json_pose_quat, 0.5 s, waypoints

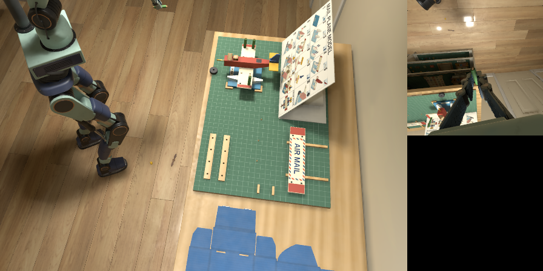R 476 -27 1045, 32 -12 -94, 36 93 1, 11. Base. Camera 104 -1308 2176, 21 46 -87, 90 -43 -1
{"arm": {"position": [0.476, -0.027, 1.045], "rotation": [0.169, 0.180, 0.969, -0.029], "gripper": 0.011}, "base": [0.000, 0.000, 0.000]}

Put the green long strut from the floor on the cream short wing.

{"arm": {"position": [0.476, -0.027, 1.046], "gripper": 0.007}, "base": [-0.008, -0.019, 0.000]}
